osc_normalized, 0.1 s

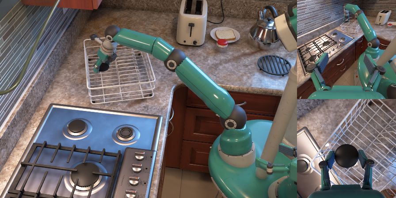R 337 -788 1069, 11 -38 -92, -96 -28 0, 66. L 297 106 1291, 6 -94 -35, -99 0 -15, 96. Camera 927 400 2058, -43 -60 -68, -81 59 0

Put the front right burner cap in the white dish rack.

[-0.010, -0.011, -0.002, -0.004, -0.004, -0.005, -0.18, 0.000, 0.000, 0.000, 0.000, 0.000, 0.000, -1.00]
